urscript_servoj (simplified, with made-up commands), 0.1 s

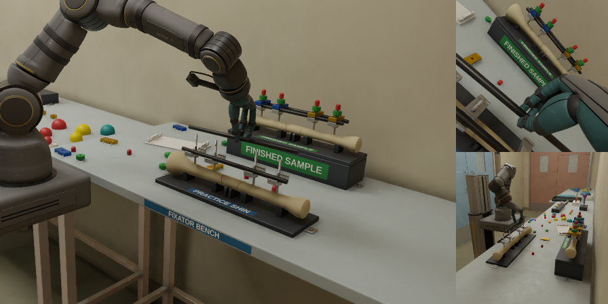R joints 27 30 -45 88 61 67 -90, 375 -369 151, 0 0 -100, 100 1 0, 5, tips 13 30 105, 21 47 106, 6 49 105. Torso joints 528. Base. Camera -409 -929 423, 76 57 -31, 62 -78 7
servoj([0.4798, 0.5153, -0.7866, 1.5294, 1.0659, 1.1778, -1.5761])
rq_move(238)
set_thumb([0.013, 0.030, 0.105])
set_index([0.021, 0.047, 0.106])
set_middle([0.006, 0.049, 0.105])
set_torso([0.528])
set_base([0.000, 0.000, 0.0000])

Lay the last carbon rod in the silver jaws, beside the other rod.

servoj([0.4817, 0.5193, -0.7874, 1.5287, 1.0674, 1.1684, -1.5774])
rq_move(255)
set_thumb([0.015, 0.043, 0.101])
set_index([0.019, 0.040, 0.104])
set_middle([0.005, 0.043, 0.103])
set_base([0.000, 0.000, -0.0001])
